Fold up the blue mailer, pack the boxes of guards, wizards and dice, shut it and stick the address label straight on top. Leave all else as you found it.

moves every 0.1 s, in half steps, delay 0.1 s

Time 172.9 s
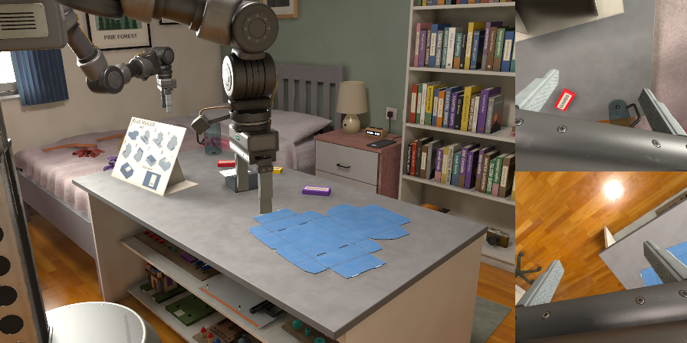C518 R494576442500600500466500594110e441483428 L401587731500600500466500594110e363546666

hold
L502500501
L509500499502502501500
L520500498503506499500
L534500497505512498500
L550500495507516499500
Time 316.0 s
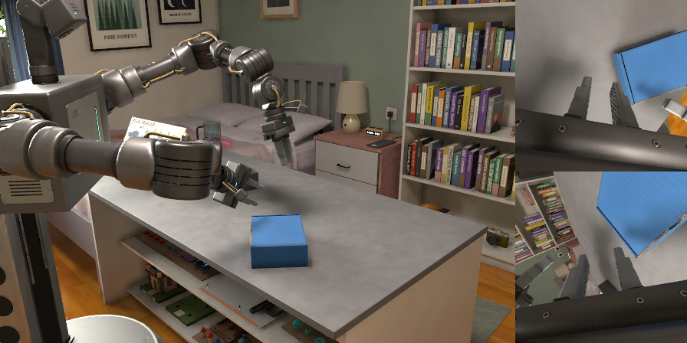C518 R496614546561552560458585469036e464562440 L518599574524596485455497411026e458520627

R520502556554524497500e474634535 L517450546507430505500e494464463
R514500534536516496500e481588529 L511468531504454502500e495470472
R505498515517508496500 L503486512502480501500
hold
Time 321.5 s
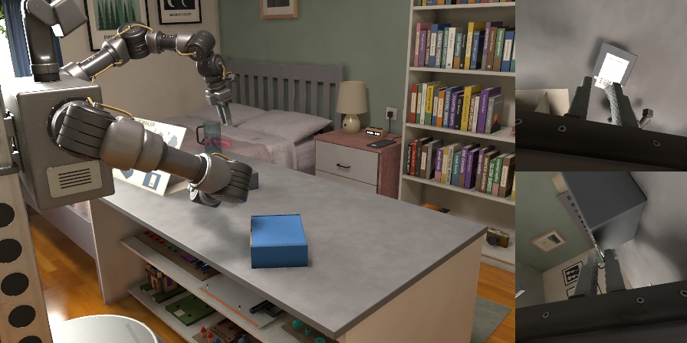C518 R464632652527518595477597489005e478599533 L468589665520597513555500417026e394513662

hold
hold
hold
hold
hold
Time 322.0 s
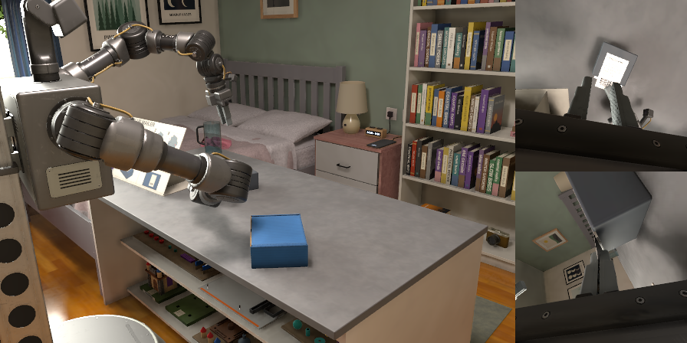C518 R464631652527516595478597490000e478599533 L468589665520597513555500417026e394513662

R500506500
R502488501498500506500
R506466502496500509500
R509442504496500509500
R510432502494500508500
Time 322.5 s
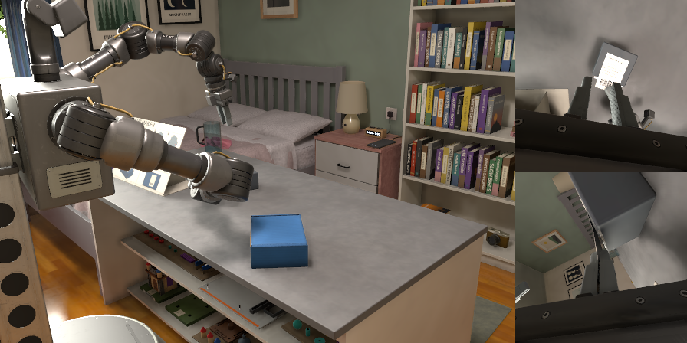C518 R465628652526518595475596489000e479597533 L468589665520597513555500417026e394513662

R517428492495498507500e538446483
R524428473497496507500e545444467
R531448443498494504500e549456436
R533470416499490502500e547470409
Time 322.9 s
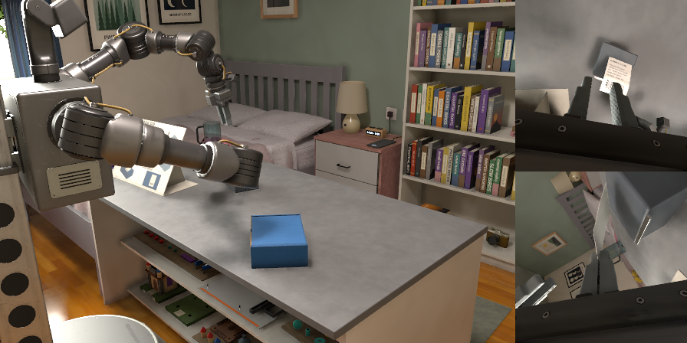C518 R468614650524522594470594485000e487587529 L468589665520597513555500417026e394513662

R534488399500490500500e544476397
R535488397500488500500e539478388
R533492397500488500500e531478387
R535490397500488500500e523476384
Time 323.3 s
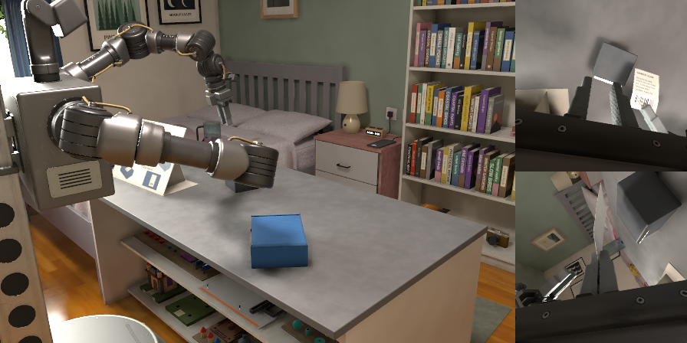C518 R475610632518523596470594483000e495582510 L468589665520597513555500417026e394513662

R533490397500490500500e516472385
R532490405500490500500e509474393
R520494439e504482430
R508500475500496500500e501492472
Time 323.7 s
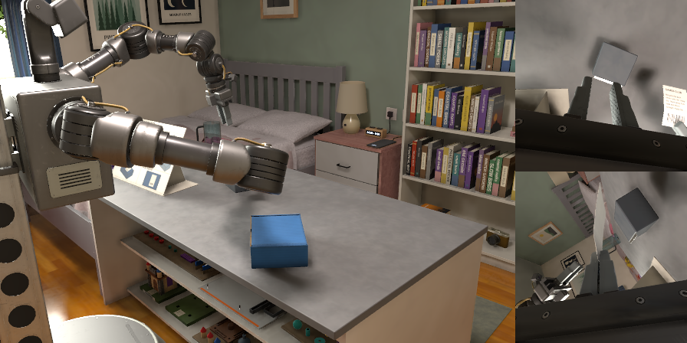C518 R481608612511523597472594481000e499577487 L468589665520597513555500417026e394513662

hold
hold
hold
B500500497
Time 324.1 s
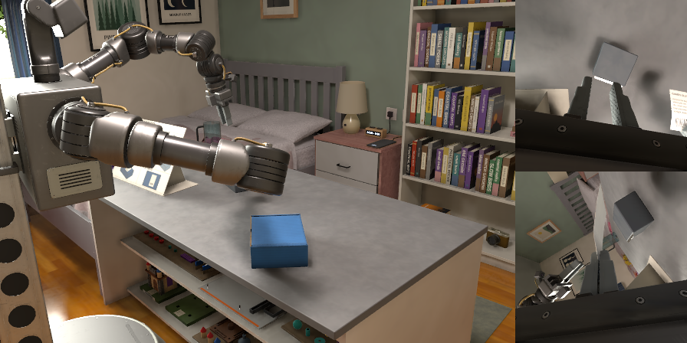C518 R482608609510523597472594480000e499575484 L468589665520597513555500417026e394513662

B500500487
B500500473
R502500496 L502500496 B500500459
B500500448
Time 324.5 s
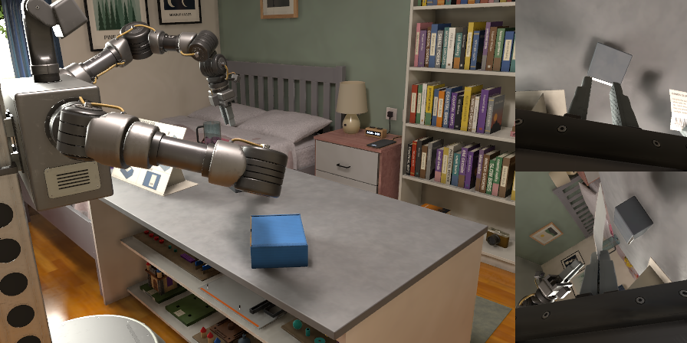C518 R485608604513523596471594481000e497575479 L472589661521597512552500415026e398513660

L502498496 B500500439
R499500497 L501500498 B500500431
B500500426
L501500498 B500500423
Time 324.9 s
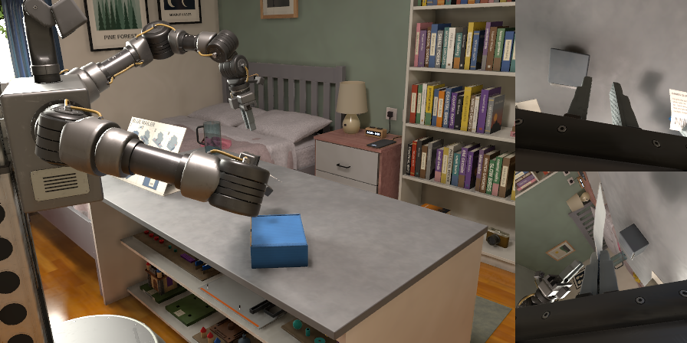C518 R495608580530523593469594487000e485575454 L493589638522597509537500407026e419513651

R500498500 L501498498 B500500424
B500500429
B500500435
B500500443
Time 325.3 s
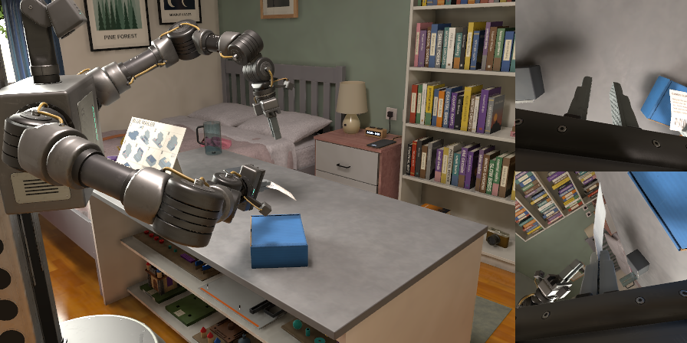C518 R502608548549523584466594494000e464575428 L513589605524597504515500401026e444513634

L499500502 B500500455
R499500502 L498500504 B500500467
R500500504 B500500481
R500500504 L500500504
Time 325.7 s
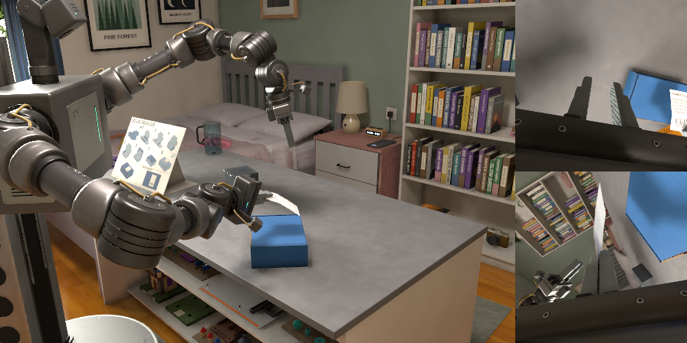C518 R502608527561523576466594499000e448575414 L521589582524597501501500400026e457513620

R500500504 L500500504
hold
hold
hold
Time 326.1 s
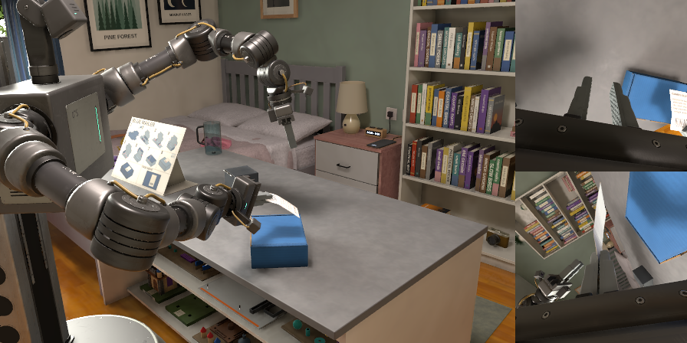C518 R502608527562523575466594499000e447576413 L522589581524597500500500400026e458513620

R496536505 L496518468499500502500
R493572510 L492536436500500504500
R490586509 L490548415
R490570504 L491546414500500504500
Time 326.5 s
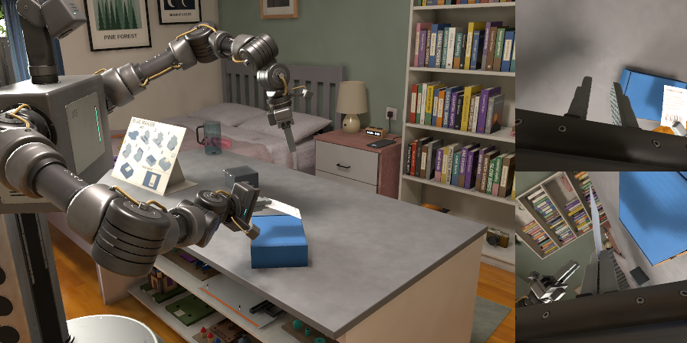C518 R502614528562523575466594499000e446581415 L521593576523597500500500400026e460516616

R486550503e492534509 L489544419500498504500
R487536501e495520507 L489544419500498504500
R489526500 L490546417500500504500
R492522499 L490546415498500504500
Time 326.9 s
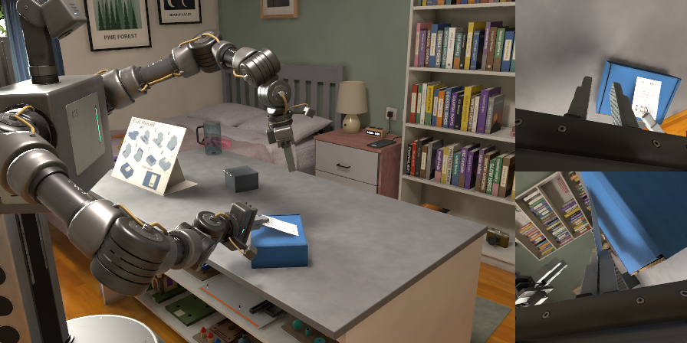C518 R499626528562523575466594499000e445589417 L519602559520598501501500400026e463521602

R493516501 L490544417498500504500
L489544419500500504500
L491546420500500504500
L492546423500500504500
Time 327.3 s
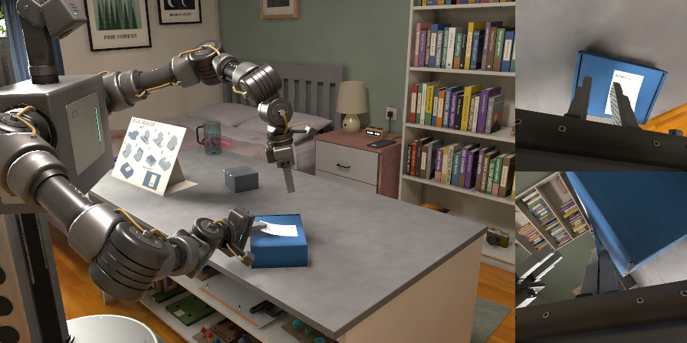C518 R498629528562523575466594499000e444591417 L517611542516599500501500400026e465529586

L492552436
R500498500 L494556454499500502500
L497560477
L499558493
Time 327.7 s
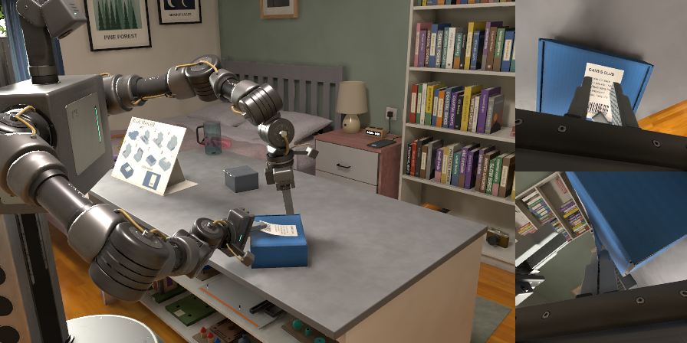C518 R498629528562523575466594499000e444591417 L515621529514599501501500400026e463538571

R500500500 L500538500
hold
hold
hold
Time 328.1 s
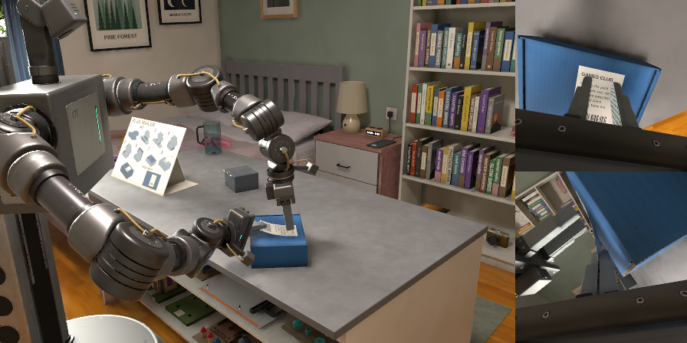C518 R498629528562523575466594499000e444591417 L515629528514599500501500400026e464543570

hold
R500498500500500500514 L499510502
R500496500 L499520502
L500526500
L500522500
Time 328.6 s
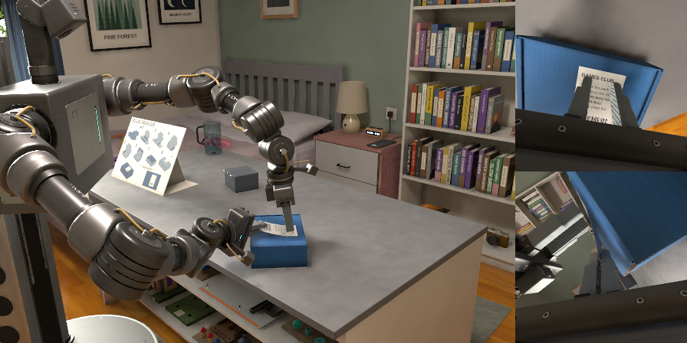C518 R498628528562523575466594499010e444591417 L515631528514599500501500400026e464545570

L500516500
R496500500
R483498499
R467496497
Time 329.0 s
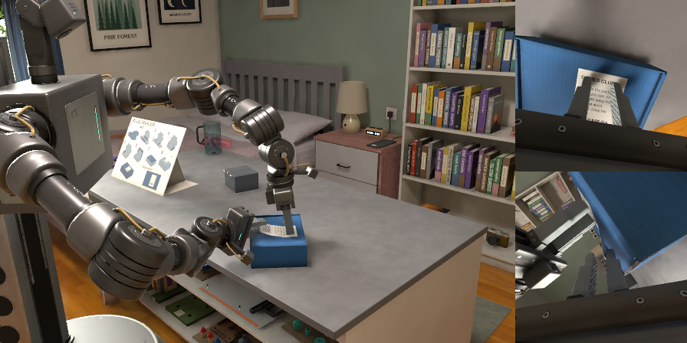C518 R498628528562523575466594499014e444590417 L515633528514599500501500400026e464546570

R457490484501500503500
R458486465500500504500 L500510500
R469476435501500509500 L500498500
R481470407499500513500e454436419 L496486500
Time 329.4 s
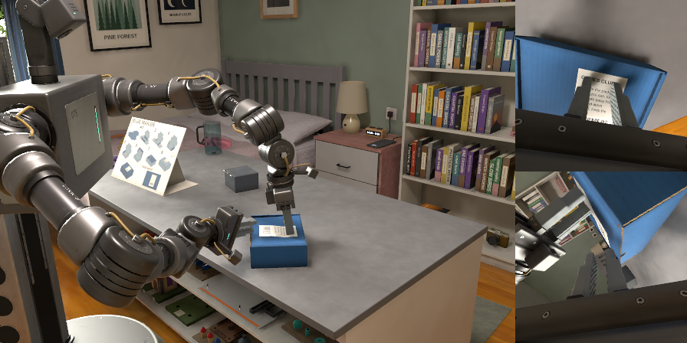C518 R490626525562524575465594499014e440591412 L515633528514599500501500400026e464546570

R490464391500500515500e444418411 L470484500
R489464387500500515500e434418415 L444490500
R489464387500500515500e424422422 L452510499
R490468396500500515500e423434435 L480524500
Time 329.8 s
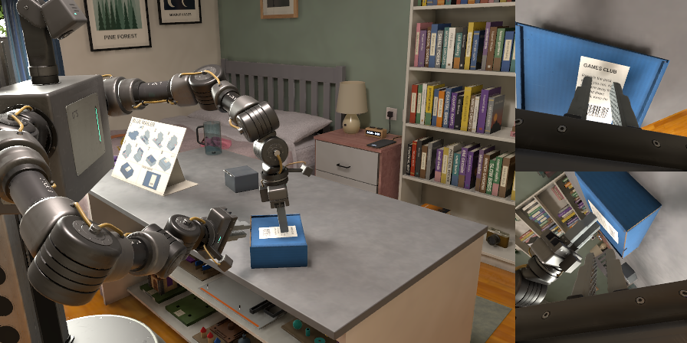C518 R487620505559529575456590500014e429577396 L510631528514599500501500400026e465543575

R495480430e448454458 L496522498
R499492471e480480485 L500508500
Re498498499 L500496500
L496484500
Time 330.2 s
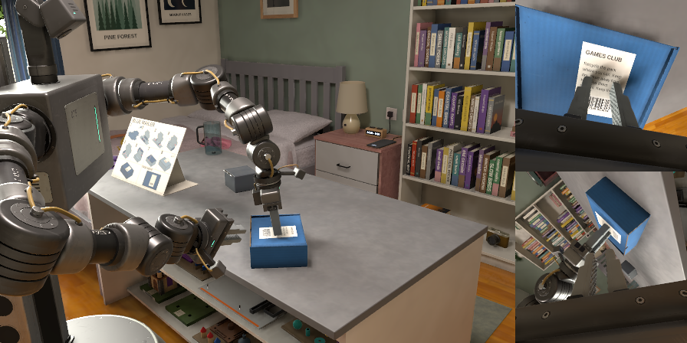C518 R485615490557533575450587500014e418567387 L507633528514599500501500400026e466544576

L470480498
L444490498e503482523
L452512501e504498517
L480526502e503514503
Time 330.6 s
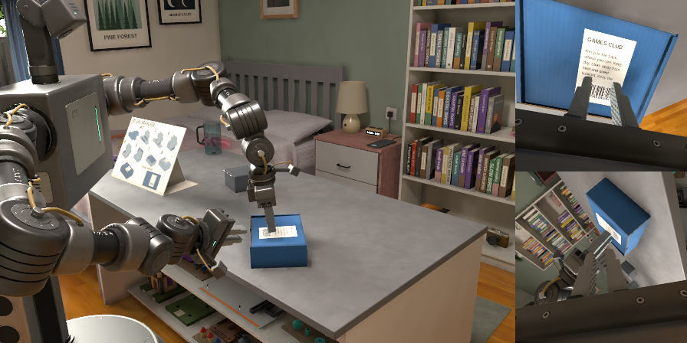C518 R485615490557533575450587500014e418568387 L502630528514599500501500400026e466541579

L497522501e502514496
hold
L500494500
L500476500
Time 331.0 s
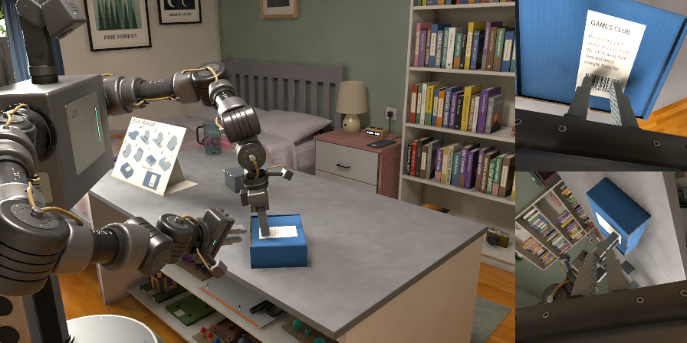C518 R485615490557533575450587500014e418568387 L499633528514599500501500400026e466542580

L502442501
L501418509
L502414536e490422535
L503424564e490424563
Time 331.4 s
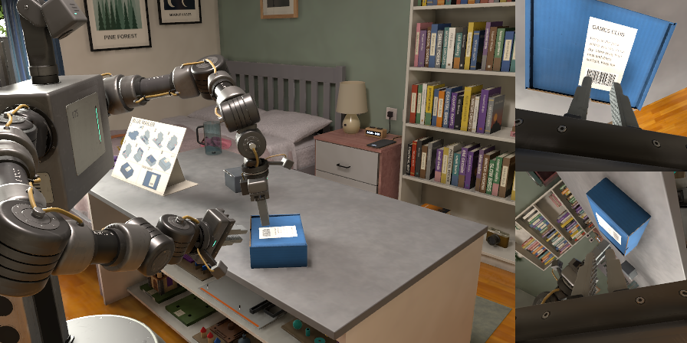C518 R486615490557533575450587500014e418568387 L499623529514599500501500400026e465536581

L507438592e492436586
R499500502 L506448605e493456597
L506456609
L507456607
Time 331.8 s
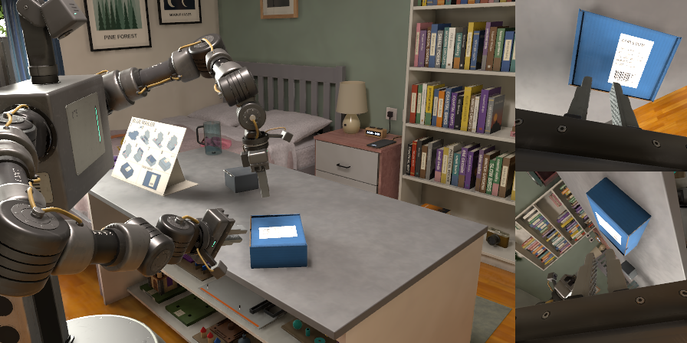C518 R486615491557533575450587500014e418568387 L500610545514599500501500400026e464523597

L507454607
L505458600
L503472569
hold
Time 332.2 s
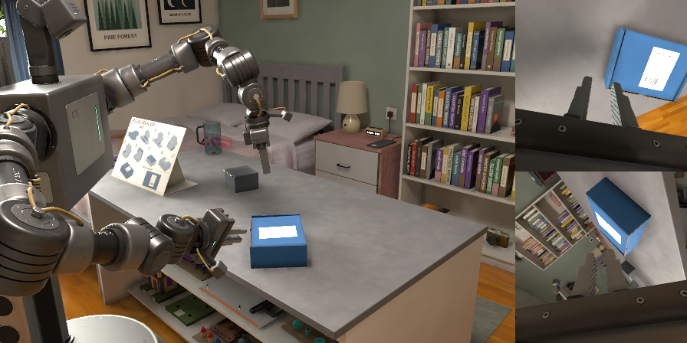C518 R485615491557533575450587500014e418568387 L502601566514599500501500400026e460517616

hold
hold
hold
hold
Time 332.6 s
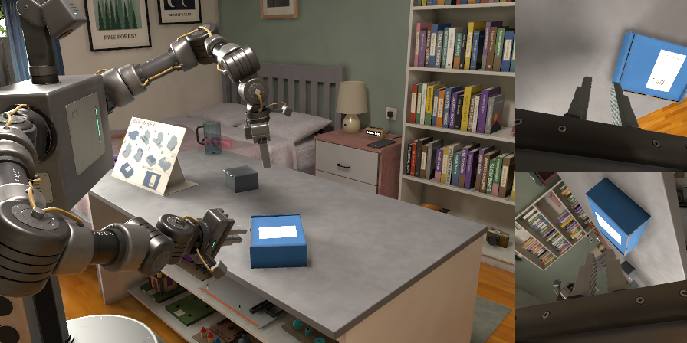C518 R486615490557533575450587500014e418568387 L502600569514599500501500400026e459516619

hold
hold
hold
hold
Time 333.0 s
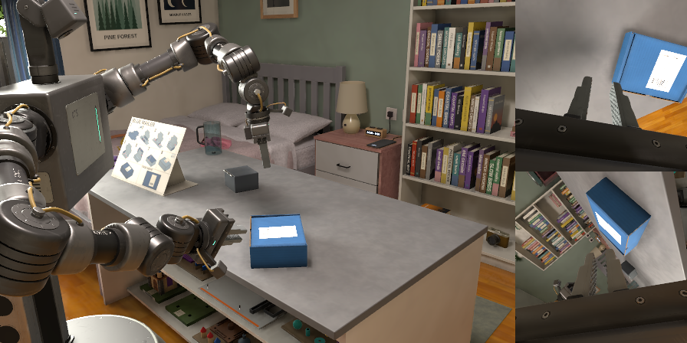C518 R485615491557533575450587500014e418568387 L502600569514599500501500400026e459516619

hold
hold
hold
hold
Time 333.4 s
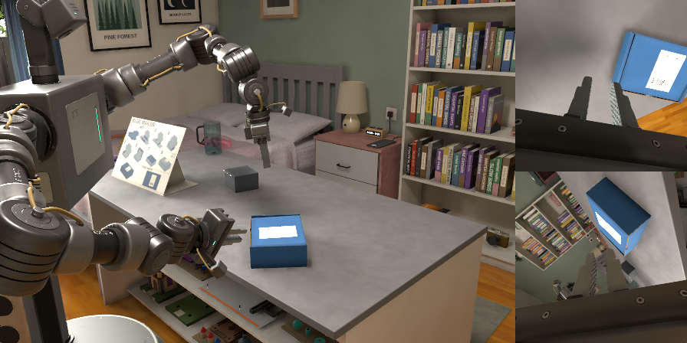C518 R485615491557533575450587500014e418568387 L502600569514599500501500400026e459516619

done
